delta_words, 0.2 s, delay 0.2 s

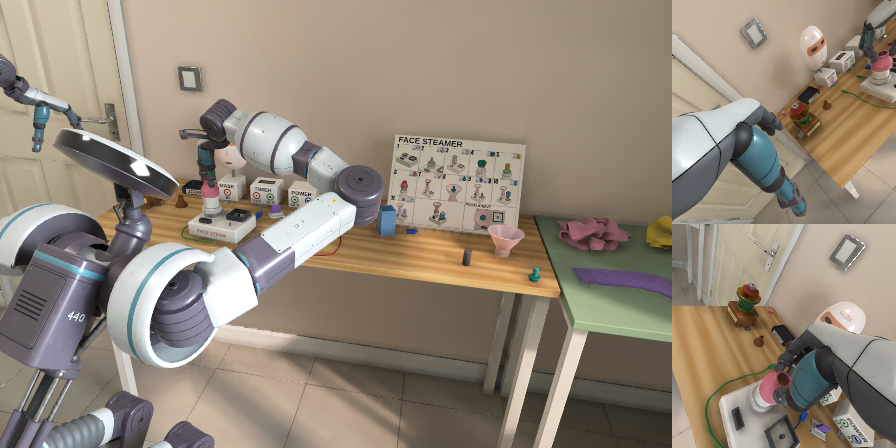R -376 554 1414, -5 100 5, -37 -6 93, 24, tips 21 33 153, 36 78 155, 9 78 155. L -815 447 1420, 0 100 0, -47 0 -88, 119, tips 21 14 152, 30 -130 154, 6 -130 154. Base. Camera 722, 1 44 90, 100 -3 0

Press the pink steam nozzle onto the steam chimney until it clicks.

R down 1 tipaway 0 open 13t500493500i500510500m500509500 L right 0 B500500500
